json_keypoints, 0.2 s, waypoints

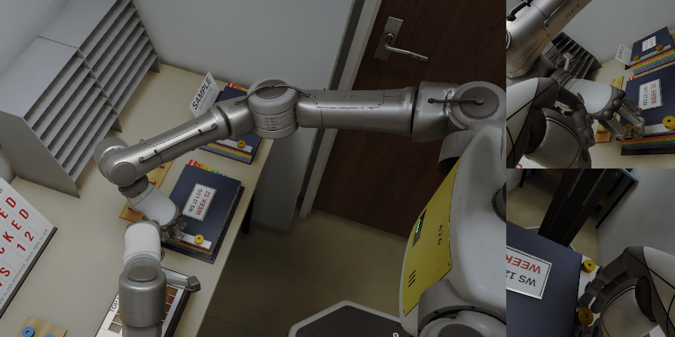R 636 -9 65, 0 -1 -100, -95 30 0, 23, tips 15 31 134, 25 71 135, 7 70 135, -11 44 71. L 618 90 160, 13 -23 -96, -49 83 -27, 0, tips 25 -68 93, 24 -58 110, 6 -43 69, -11 -41 63. Base. Camera 346 483 1128, 12 -56 -82, -95 -31 8
{"right": {"points": [636.2, -8.4, 185.3, 656.9, -15.6, 65.4, 615.6, -2.5, 65.3], "thumb": [15.3, 30.8, 134.3], "index": [25.2, 70.6, 135.4], "middle": [6.7, 70.2, 135.3], "ring": [-10.7, 43.6, 71.1]}, "left": {"points": [602.2, 118.2, 276.1, 613.2, 98.6, 157.8, 622.9, 81.9, 163.2], "thumb": [25.2, -68.2, 93.3], "index": [23.8, -57.8, 109.8], "middle": [5.8, -43.2, 69.2], "ring": [-10.9, -41.1, 63.0]}, "base": [0.0, 0.0, 0.000]}

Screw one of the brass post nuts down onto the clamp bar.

{"right": {"points": [636.2, -8.5, 185.3, 653.5, -14.7, 65.3, 618.9, -3.7, 65.3], "thumb": [16.3, 35.8, 134.3], "index": [25.2, 65.6, 135.4], "middle": [6.7, 65.2, 135.3], "ring": [-10.7, 43.6, 70.3]}, "left": {"points": [602.2, 118.2, 276.2, 613.2, 98.6, 157.9, 622.9, 81.9, 163.2], "thumb": [24.2, -66.2, 101.3], "index": [23.0, -50.1, 75.4], "middle": [5.9, -43.1, 69.3]}, "base": [-0.1, 0.0, 0.000]}
